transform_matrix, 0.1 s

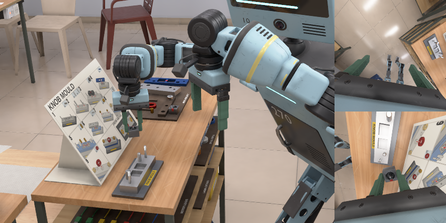R 523 -279 132, 0 0 -100, 95 -32 0, 33. L 508 200 365, 0 0 -100, 0 -100 0, 110. Base. Camera 1074 1230 920, -37 -83 -42, -90 43 -5
right matrix: 0.324 0.946 -0.004 0.523 0.946 -0.324 0.000 -0.279 -0.001 -0.004 -1.000 0.132; gripper: 0.033
left matrix: 1.000 0.002 0.005 0.508 0.002 -1.000 -0.002 0.200 0.005 0.002 -1.000 0.365; gripper: 0.110
base: 0.000 0.000 0.000

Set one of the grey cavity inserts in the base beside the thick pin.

right matrix: 0.476 0.880 -0.004 0.542 0.880 -0.476 0.001 -0.230 -0.001 -0.004 -1.000 0.128; gripper: 0.000
left matrix: 1.000 0.002 0.005 0.508 0.002 -1.000 -0.003 0.200 0.005 0.003 -1.000 0.365
